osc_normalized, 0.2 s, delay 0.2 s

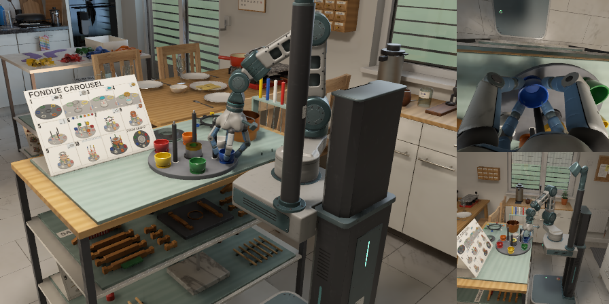R 343 46 64, 11 11 -99, 64 75 15, 51, tips 0 -35 157, 35 0 157, 0 35 158, -34 0 157. Base. Camera -762 990 673, 70 -60 -39, -65 -76 1

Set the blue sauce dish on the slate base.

[0.000, 0.000, 0.000, 0.000, 0.000, 0.000, 0.15, 0.000, -0.041, 0.001, 0.042, 0.000, 0.002, 0.000, 0.049, -0.004, -0.048, 0.000, 0.002, 0.000, 0.000, 0.000]
